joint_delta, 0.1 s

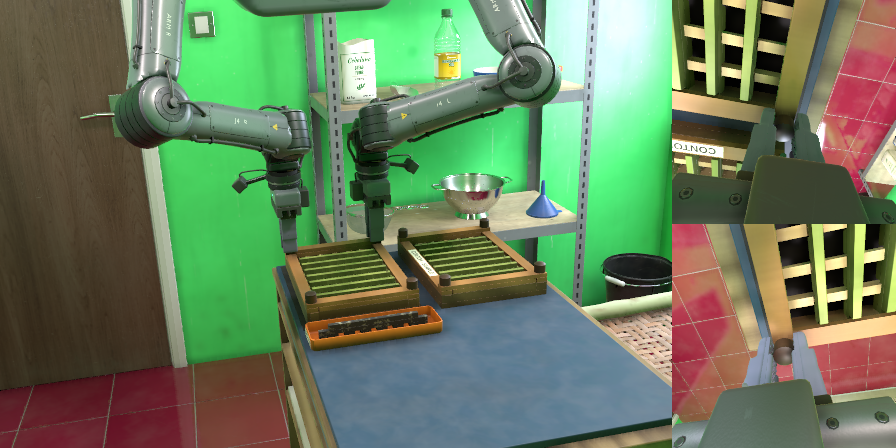R joints 36 14 -127 111 -60 -66 97, 7 -82 69, 0 0 -100, 100 0 0, 19. L joints 36 19 -127 113 -56 -68 90, 9 98 70, 0 0 -100, -100 1 0, 19. Torso joints 693. Base. Camera 1414 -254 594, -93 18 -33, 21 98 -5

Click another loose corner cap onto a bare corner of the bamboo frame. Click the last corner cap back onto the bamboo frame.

R504501494499511504494516 L503500499498504504497516 B500500500
